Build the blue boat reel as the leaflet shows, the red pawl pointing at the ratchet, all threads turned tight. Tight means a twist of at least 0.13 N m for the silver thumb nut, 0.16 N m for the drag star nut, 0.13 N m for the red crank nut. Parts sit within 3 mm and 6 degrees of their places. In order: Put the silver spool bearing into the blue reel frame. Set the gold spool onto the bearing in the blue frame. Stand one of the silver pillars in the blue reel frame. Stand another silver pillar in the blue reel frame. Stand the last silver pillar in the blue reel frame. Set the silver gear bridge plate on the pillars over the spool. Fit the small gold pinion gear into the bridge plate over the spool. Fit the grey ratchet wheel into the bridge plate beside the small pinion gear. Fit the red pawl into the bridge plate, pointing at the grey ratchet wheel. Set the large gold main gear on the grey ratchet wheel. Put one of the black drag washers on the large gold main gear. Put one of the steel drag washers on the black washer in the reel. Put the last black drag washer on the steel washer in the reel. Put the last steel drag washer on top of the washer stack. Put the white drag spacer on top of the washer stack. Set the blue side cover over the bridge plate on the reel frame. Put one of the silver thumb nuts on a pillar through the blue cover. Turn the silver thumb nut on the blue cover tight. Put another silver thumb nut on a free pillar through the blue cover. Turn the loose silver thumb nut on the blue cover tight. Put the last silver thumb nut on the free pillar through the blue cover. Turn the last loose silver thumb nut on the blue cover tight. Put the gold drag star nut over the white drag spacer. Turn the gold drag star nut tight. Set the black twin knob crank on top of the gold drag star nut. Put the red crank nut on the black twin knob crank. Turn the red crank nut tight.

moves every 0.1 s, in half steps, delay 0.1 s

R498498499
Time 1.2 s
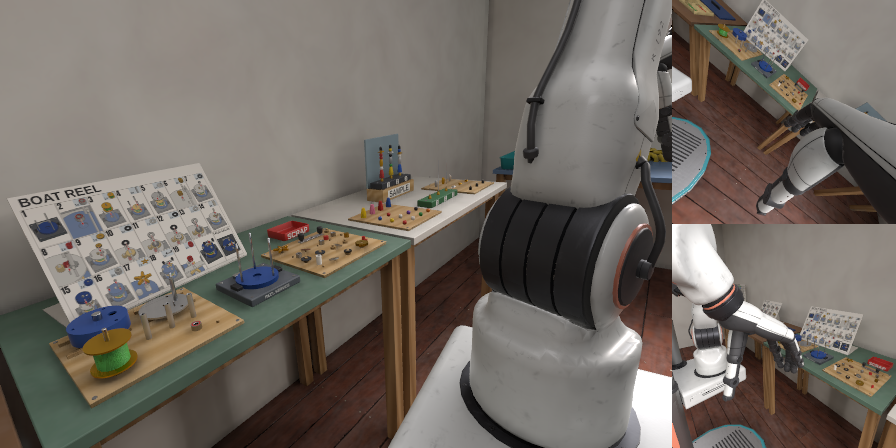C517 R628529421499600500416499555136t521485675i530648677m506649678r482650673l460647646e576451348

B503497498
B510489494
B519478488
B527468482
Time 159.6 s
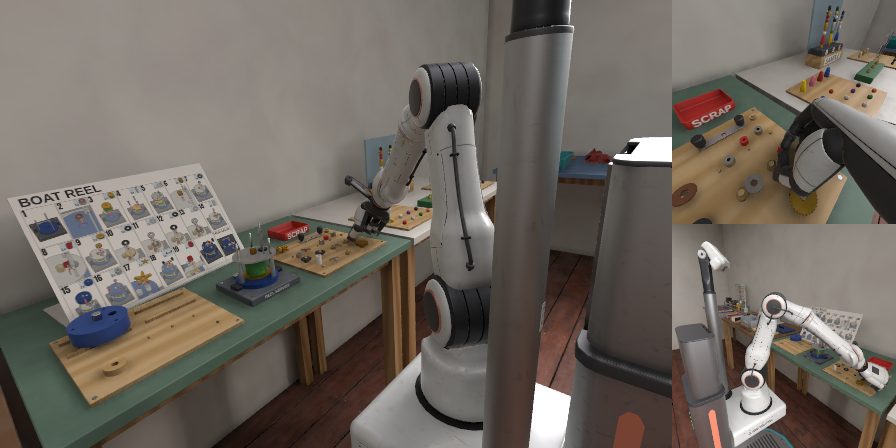C517 R506603539447584513525501597000t525553655i527578657m509562595r486559584l469558577e548498410

R479440471
R465432452
R454432439500500500500
R445434429
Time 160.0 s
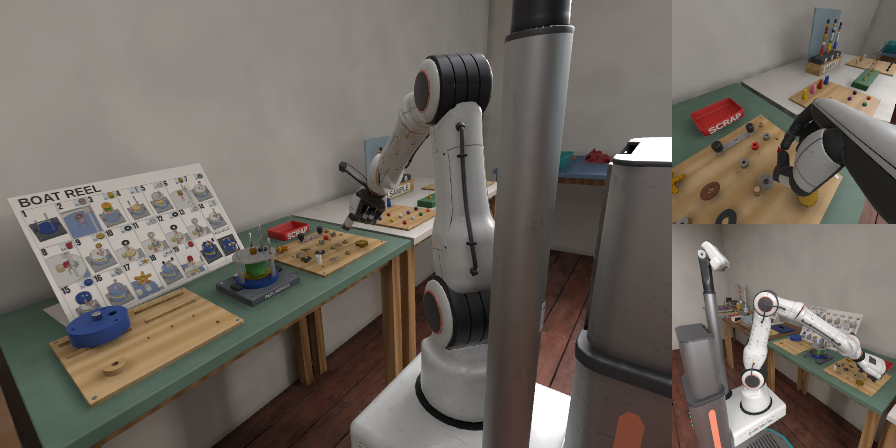C517 R501590532447584513525501597000t525553655i527578657m509562595r486559584l469558576e549495396

R441438424
R439444424498500501500
R439446422
R439450422
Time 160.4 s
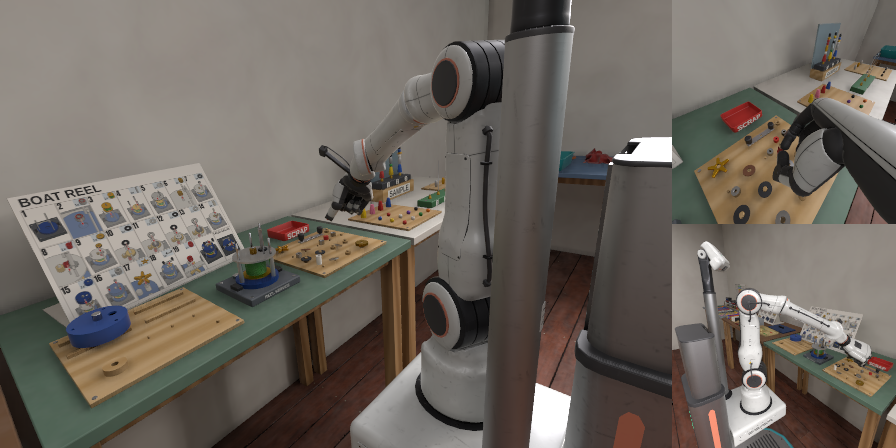C517 R488577515447584514526500596000t525553655i527578657m509562595r486559584l469558576e554495380

R438454420
R433456418
R433458416498500501500
R433462416
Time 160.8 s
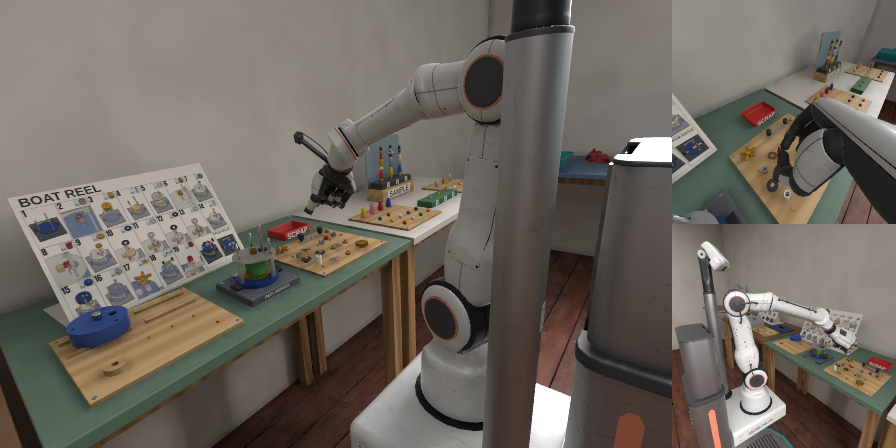C517 R475567499448584515527500596000t525553655i527578657m509562594r486559584l469558576e562496372

R432466414
R432476414496498499500
R432482414
R438498420
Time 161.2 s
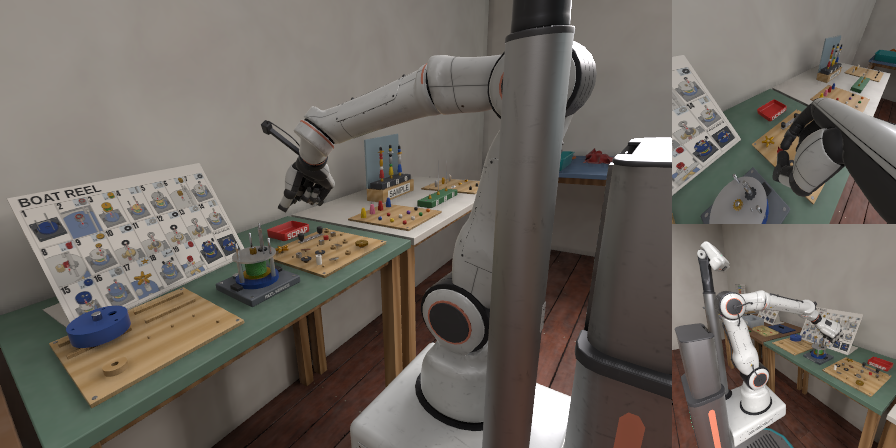C517 R461560481448584516529500596000t525553655i527578657m509562594r486559584l469558576e569497373

R446514431
R463534453
R479550471
R492560488
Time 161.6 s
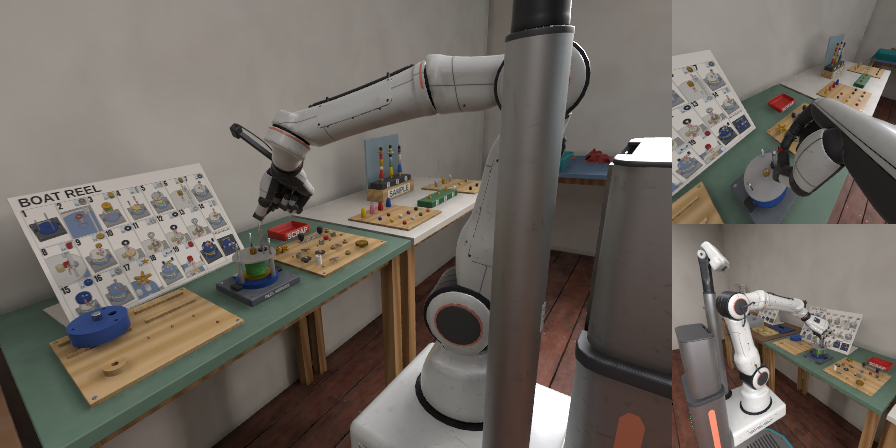C517 R452564468448584515528500596000t525553655i527578657m509562594r486559584l469558576e569497377

R497564497
R499560498
R502546499
R502526499
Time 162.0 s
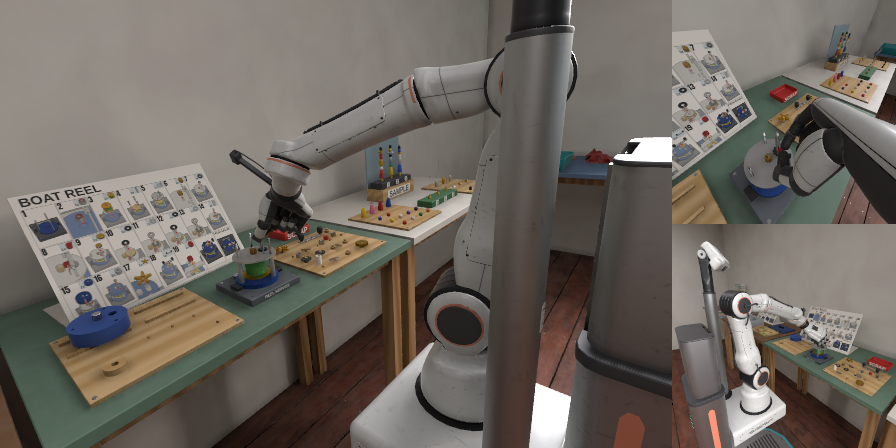C517 R451578467448584514527501596000t525553655i527578657m509562594r486559584l469558576e566496378

R502508499
hold
hold
hold
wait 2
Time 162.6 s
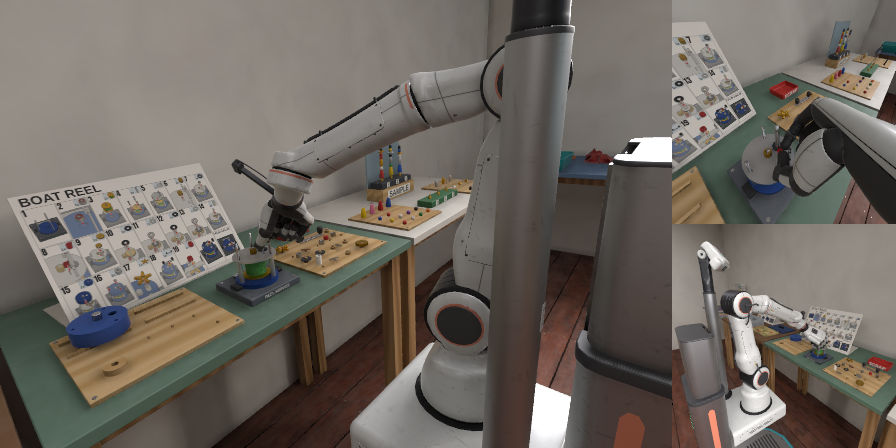C517 R451580467448584514527501596000t525553655i527578657m509562594r486559584l469558576e566496378

hold
hold
R501500504
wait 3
R502500499502498501500
R504504499505496503500
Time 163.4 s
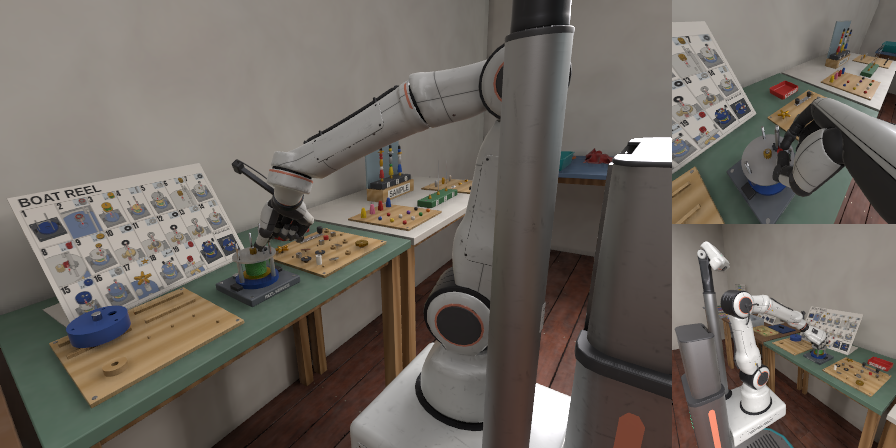C517 R451580468448584514527501596000t525553655i527578657m509562594r486559584l469558576e566496378

R506508498503496503500
R504508501
R502508501501498502500
R500506500
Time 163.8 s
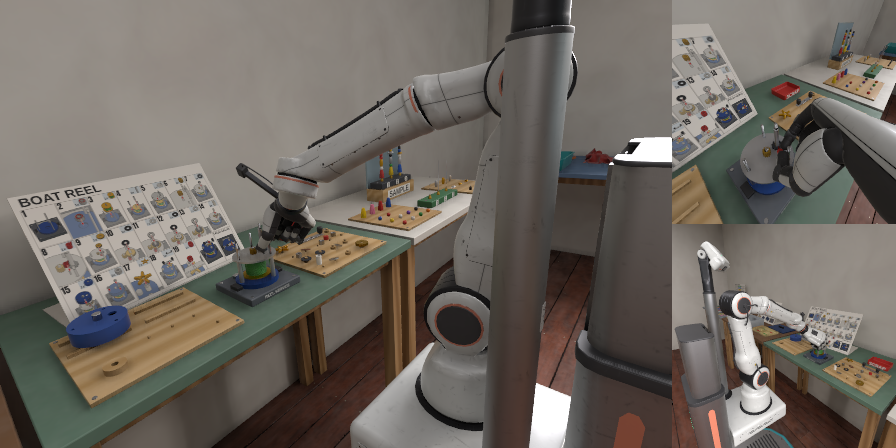C517 R451581467446583514525499597000t525553655i527578657m509562594r486559584l469558576e567496378

R500508500
R500508500
R500508500
R502508499
